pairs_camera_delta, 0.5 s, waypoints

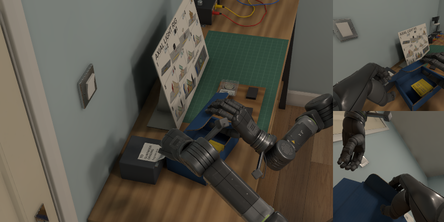R 132 20 1597, -86 -22 46, -18 -72 -67, 44, tips 15 17 124, 21 77 125, 4 76 126, -12 77 122, -28 77 109. L 49 103 1497, 20 34 92, 74 56 -37, 32, tips 15 -24 124, 21 -70 126, 4 -71 126, -12 -72 122, -27 -74 110. Base. Camera 1257, -5 -75 -66

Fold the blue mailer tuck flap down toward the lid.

R: position x=+0 y=+0 z=+1 rotation rx=-0.2 ry=+1.5 rz=-0.5 grip=-1 thumb thumb_x=-1 thumb_y=-1 thumb_z=+0 index index_x=+0 index_y=-1 index_z=+0 middle middle_x=+0 middle_y=+0 middle_z=+0 ring ring_x=+0 ring_y=-1 ring_z=+0 little little_x=+1 little_y=+0 little_z=+0 | L: position x=+19 y=+18 z=+10 rotation rx=+2.1 ry=+4.2 rz=+21.5 grip=+1 thumb thumb_x=+0 thumb_y=+1 thumb_z=+0 index index_x=+0 index_y=+0 index_z=+0 middle middle_x=+0 middle_y=+0 middle_z=+0 ring ring_x=+0 ring_y=+0 ring_z=+0 little little_x=+0 little_y=+0 little_z=+0 | base forward=+0 left=+0 turn_left=+0.0
